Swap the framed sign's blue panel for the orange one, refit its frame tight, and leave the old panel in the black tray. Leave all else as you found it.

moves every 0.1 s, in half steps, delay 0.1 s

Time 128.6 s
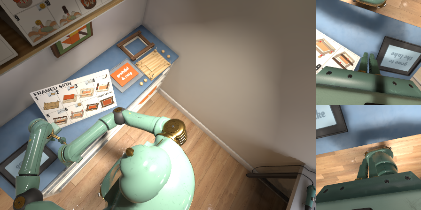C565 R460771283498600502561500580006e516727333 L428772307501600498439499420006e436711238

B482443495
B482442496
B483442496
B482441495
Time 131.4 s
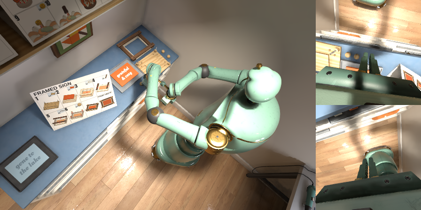C565 R582771371498600502566500575006e639727416 L552772398501600498434499425006e552711327

hold
hold
B501500500
B503500500
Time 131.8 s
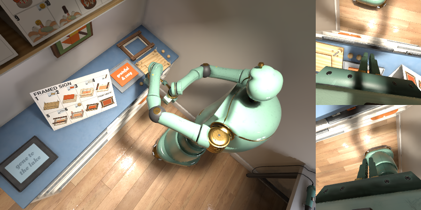C565 R584771372498600502567500575006e640727417 L554772399501600498433499425006e554711328

B506500500
B508500500
B510501500
B512501500
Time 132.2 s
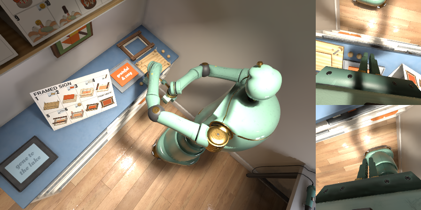C565 R582771374498600502567500575006e639727418 L552772401501600498433499425006e552711330

B514500500
B515500500
B517501500
B519501500
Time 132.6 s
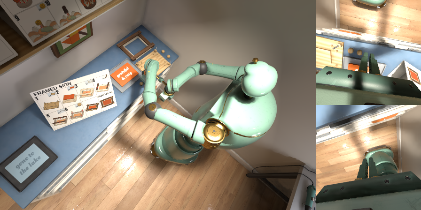C565 R577771378498600502567500575006e633727423 L547772405501600498433499425006e546711335

B520501500
B521501500
B522501500
B523501500
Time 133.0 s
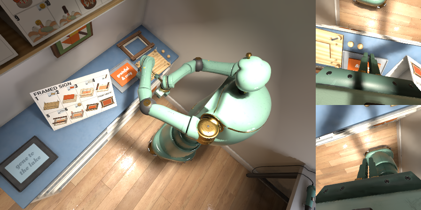C565 R570771384498600502567500575006e625727429 L540772411501600498433499425006e539711340

B524500500
R500500500 B525500500
B526501500
B526501500
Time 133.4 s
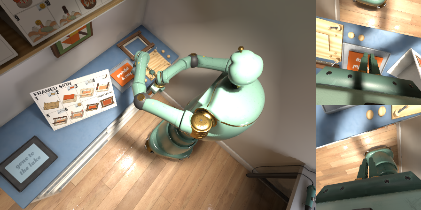C565 R561771391498600502567500575006e617727436 L532772418501600498433499425006e531711347

B527501500
B527501500
B526501500
B526501500
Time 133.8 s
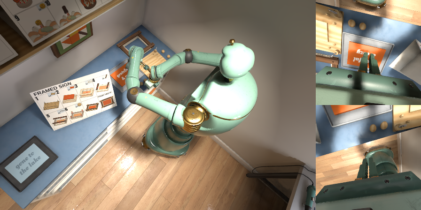C565 R552771398498600502567500575006e608727443 L522772425501600498433499425006e521711355

B526501500
B526501500
B525501500
B524501500
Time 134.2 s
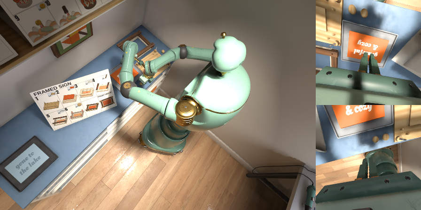C565 R543771405498600502567500575006e599727451 L513772432501600498433499425006e513711362

B523501500
B522500500
B521500500
B520501500
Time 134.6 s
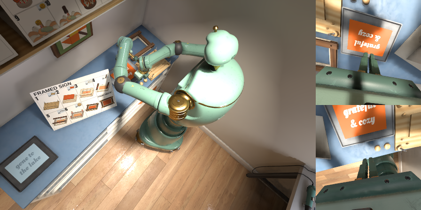C565 R536771412498600502567500575006e591727457 L506772438501600498433499425006e505711368

B518501500
B516501500
B515500500
B513500499
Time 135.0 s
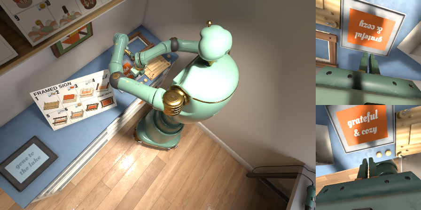C565 R529771416498600502567500575006e586727461 L499772443501600498433499425006e499711373

B511501500
B509501500
B507500500
B505500500
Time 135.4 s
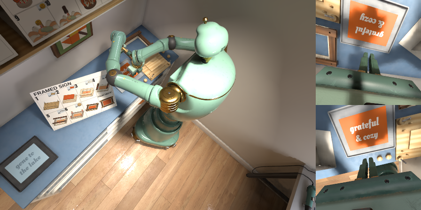C565 R526771419498600502567500575006e582727464 L496772446501600498433499425006e496711375

B503500500
hold
hold
hold
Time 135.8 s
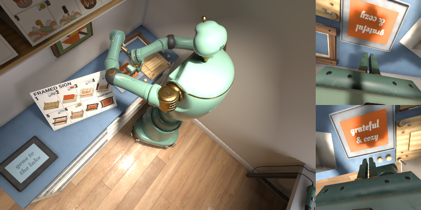C565 R525771420498600502567500575006e582727464 L495772447501600498433499425006e495711376

hold
hold
hold
hold
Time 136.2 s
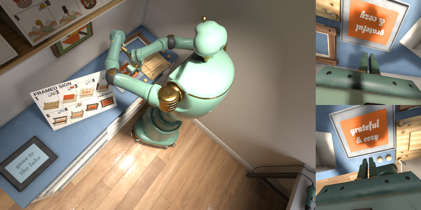C565 R525771420498600502567500575006e582727464 L495772447501600498433499425006e495711376

hold
hold
hold
hold
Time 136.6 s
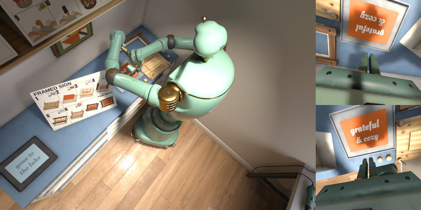C565 R525771420498600502567500575006e582727464 L495772447501600498433499425006e495711376

Le493480503
Le489460505
L502498501e490452508
Le493450510
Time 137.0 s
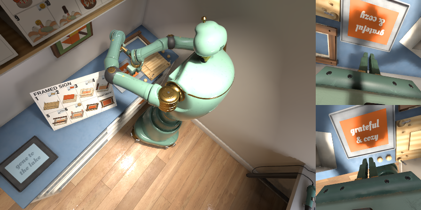C565 R525771420498600502567500575006e582727464 L495772447501600498433499425006e494706376

Le496452509
Le499452512
Le501460513
hold
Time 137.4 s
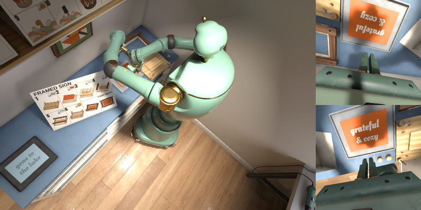C565 R525771420498600502567500575006e582727464 L495772447501600498434499425006e494694380

hold
hold
R506516499 L506514499
R508538498 L508534498501502498500
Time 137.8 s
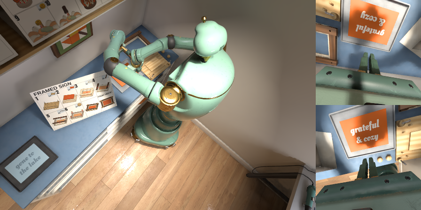C565 R525771420498600502567500575006e582727464 L495772447501600498434499425006e494694380

R510558499 L510556499
R508568498498500499500 L509566501
R507560497 L507560500502500501500
R504544498 L504546501
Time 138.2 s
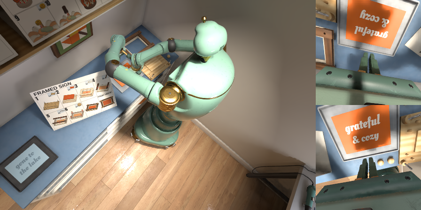C565 R527783420499600501567500575006e586733462 L497783447502600498433500426006e496701381

R503524499 L501526498
hold
hold
hold
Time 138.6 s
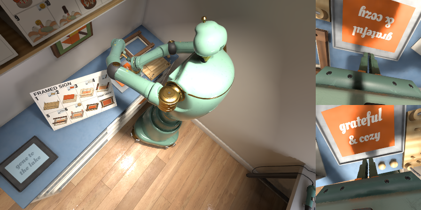C565 R527789420499600501567500575006e587736461 L497790447502600499433500426006e497705382

hold
hold
hold
hold
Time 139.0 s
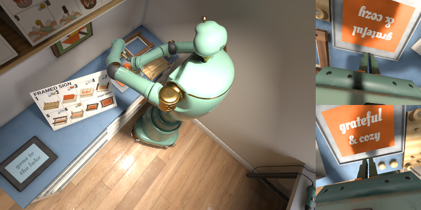C565 R527789420499600501567500575006e587736461 L497790447502600499433500426006e497705381

hold
L502498501
hold
hold
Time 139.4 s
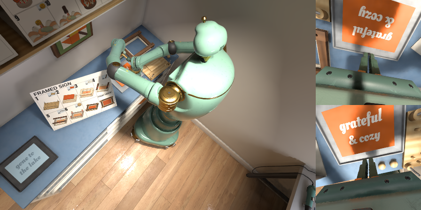C565 R527789420499600501567500575006e587736461 L497790447501600499433500426006e497705382

hold
Le502486508
L502500501e503470517
Le504466519
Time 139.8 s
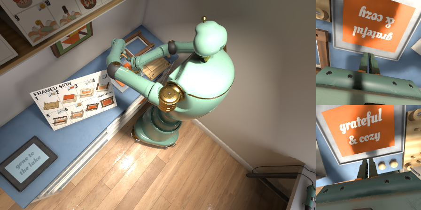C565 R527789420499600501567500575006e587736461 L497790447501600499433500426006e497704382

Le505466521
Le508466520
hold
hold
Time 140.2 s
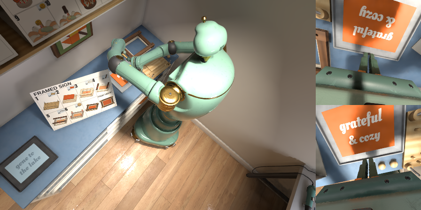C565 R527789420499600501567500575006e587736461 L497790447501600499433500426006e499696387

hold
R498518499 L501516498
R497536501 L501534498e506536502
R497538501 L501538498
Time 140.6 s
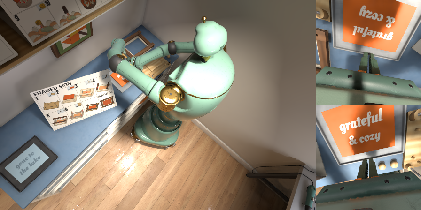C565 R527791420499600501567500575006e588736460 L497791447501600499433500426006e499697387

R497534501 L502534497
R499528502502500501500 L502528497
R499520502 L505522496
R494510506 L509512494
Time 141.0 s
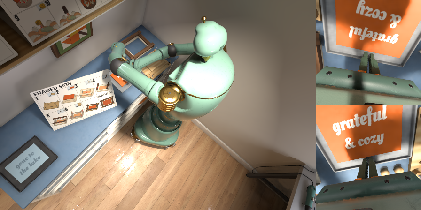C565 R526799420499600502567500575006e588739458 L498799447502600499433500426006e501704387

R492504509 L511502491
R494500506 L507498493500498500500
hold
hold
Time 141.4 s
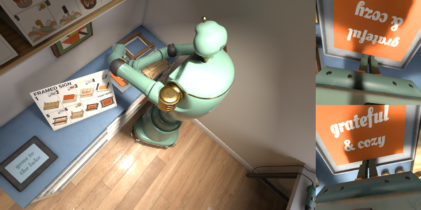C565 R525800421499600501566500575006e588739457 L499800446501600500433500425006e500704387

hold
hold
hold
hold
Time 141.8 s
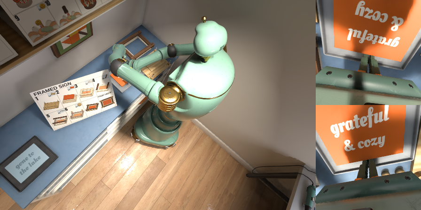C565 R525800421499600501567500575006e588739457 L499800446501600500433500425006e500704387

R496490507 L508492496
R496478507 L508480496
R496466507 L508468496
R496460507 L509462494
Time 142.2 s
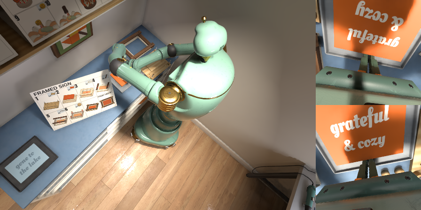C565 R525798421499600501567500575006e588738458 L498798446500600500434500425006e500703386

R496456507 L508458496
R496454507 L508458496
R496452507 L508456496e492464497
R496452507 L508456496
